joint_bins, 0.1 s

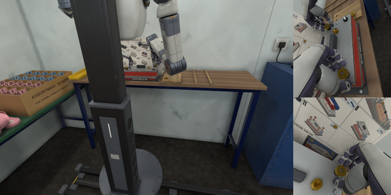R joints 9 11 -30 110 -8 -82 36, 497 -107 922, 1 0 -100, 100 -9 1, 36, tips 14 21 124, 21 72 125, 4 71 125, -13 72 122, -28 74 110. L joints 91 40 -138 116 27 -16 52, 406 100 922, 0 0 -100, -38 92 0, 35, tips 16 -21 124, 21 -71 125, 3 -72 125, -12 -72 122, -28 -74 109. Torso joints 845. Base. Camera -680 -310 1234, 87 21 -45, 21 -98 -5

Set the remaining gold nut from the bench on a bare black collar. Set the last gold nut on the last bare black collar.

132 131 126 131 133 123 126 98 129 126 129 128 129 128 128 130 129 128 129 128 128 129 128 127 131 132 132 129 121 132 95 128 128 128 128 128 128 128 128 128 128 128 128 128 128 128 128 128 128 128
